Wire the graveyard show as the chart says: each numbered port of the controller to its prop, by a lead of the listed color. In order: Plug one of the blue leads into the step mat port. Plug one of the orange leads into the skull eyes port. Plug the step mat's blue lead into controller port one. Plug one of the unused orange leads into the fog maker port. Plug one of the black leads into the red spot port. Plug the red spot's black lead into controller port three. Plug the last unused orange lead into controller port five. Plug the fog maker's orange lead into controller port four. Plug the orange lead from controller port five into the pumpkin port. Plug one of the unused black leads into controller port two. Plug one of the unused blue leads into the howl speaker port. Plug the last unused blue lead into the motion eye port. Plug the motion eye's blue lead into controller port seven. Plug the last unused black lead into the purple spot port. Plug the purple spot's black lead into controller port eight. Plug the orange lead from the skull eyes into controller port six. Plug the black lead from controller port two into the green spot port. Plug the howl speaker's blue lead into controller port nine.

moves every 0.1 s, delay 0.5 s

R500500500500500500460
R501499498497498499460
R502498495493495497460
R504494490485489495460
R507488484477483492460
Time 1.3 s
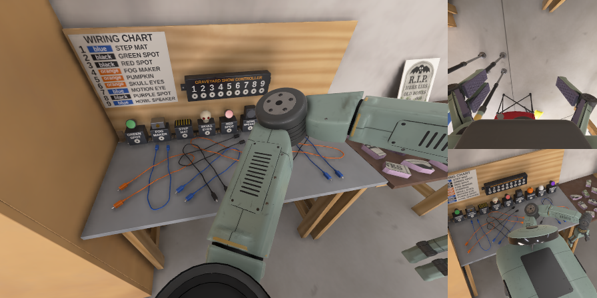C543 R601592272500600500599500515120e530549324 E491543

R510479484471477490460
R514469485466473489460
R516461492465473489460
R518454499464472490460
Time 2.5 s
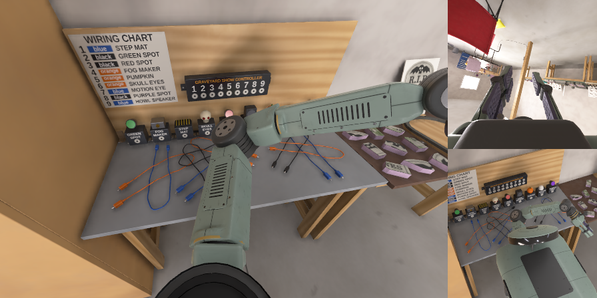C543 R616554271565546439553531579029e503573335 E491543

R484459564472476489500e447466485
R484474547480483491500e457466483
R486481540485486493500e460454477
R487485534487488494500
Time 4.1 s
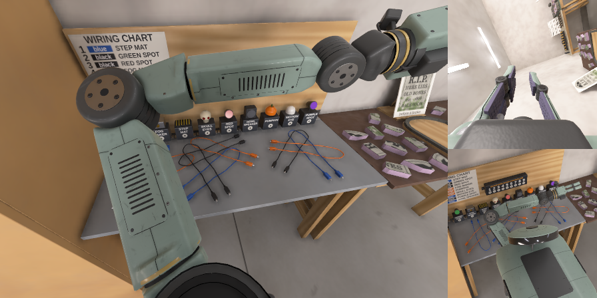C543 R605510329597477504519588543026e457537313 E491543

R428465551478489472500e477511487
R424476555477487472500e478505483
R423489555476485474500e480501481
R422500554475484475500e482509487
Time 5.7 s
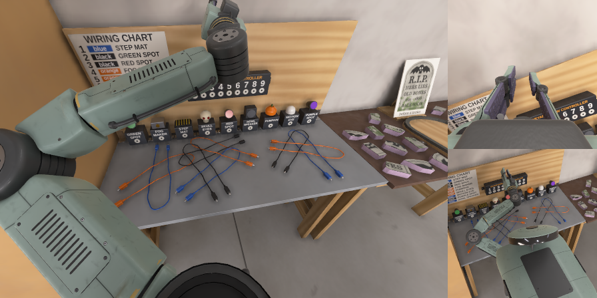C543 R490519391484495599593534517026e424549288 E491543

R489564432458493487500e493496480
R497555425458495488500e495491478
R503542422459498488500e497483473
R508528428464500488500e498488478
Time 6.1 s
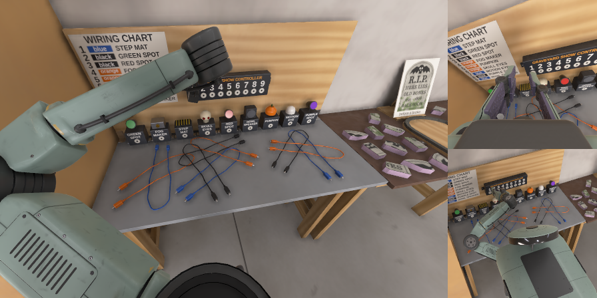C543 R473553377470551581595526519026e420551281 E491543

R508516444472500490500e498496488
R506507467482501494500e500495493
R504503484491500497500e502492495
hold
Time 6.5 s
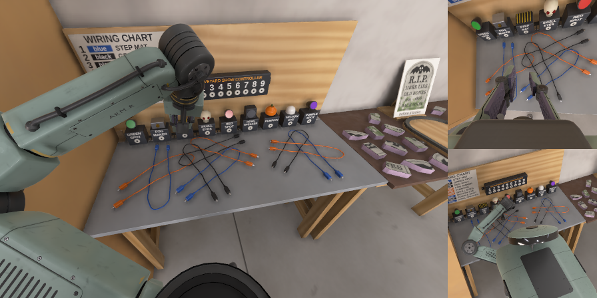C543 R470577346479591535598518512026e416548270 E491543

R501500500499500499500
R500500501
hold
hold
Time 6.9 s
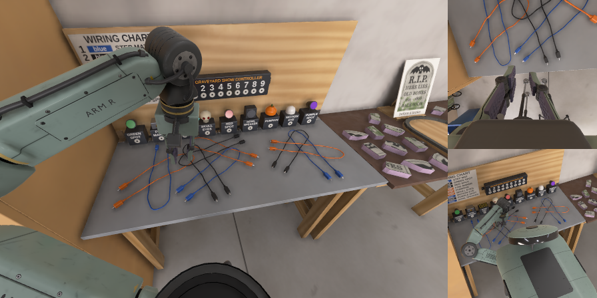C543 R472581329488599508599511507026e416546265 E491543

hold
hold
hold
B501498500
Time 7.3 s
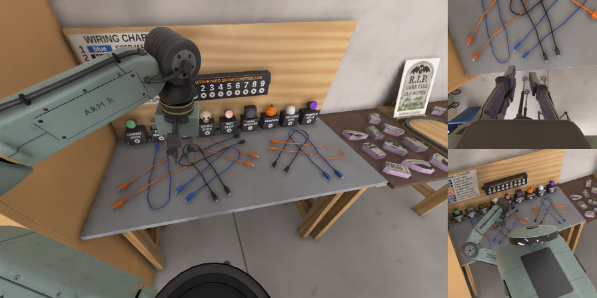C543 R473581329489599508599511507026e416546265 E491543

B505493501
B510486502
B515479502
B519473502
B523467503
B526463504
B527462505
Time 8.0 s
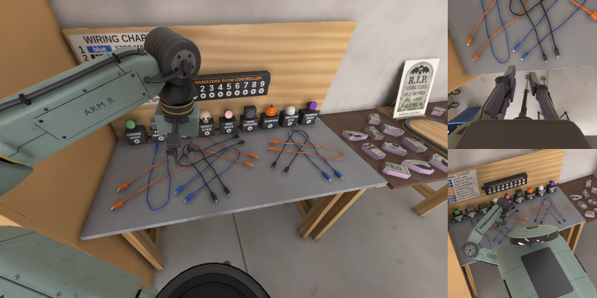C543 R473581329489599508599510507026e417546266 E491543

B529460505
B528461504
B526463503
B523467503
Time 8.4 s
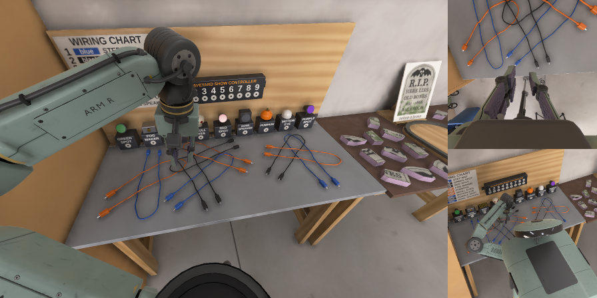C543 R473581329489599508599511507026e418546267 E491543

B519473503
B515479503
B510485502
B505493501
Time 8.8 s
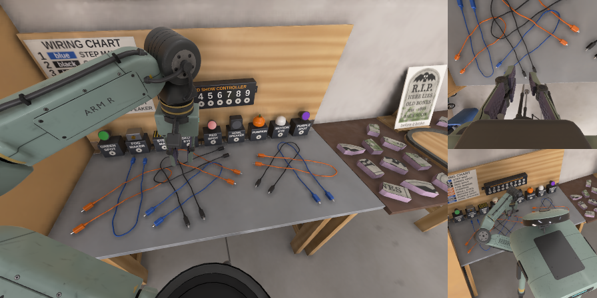C543 R473581329489599508599511507026e418546267 E491543

hold
hold
hold
hold
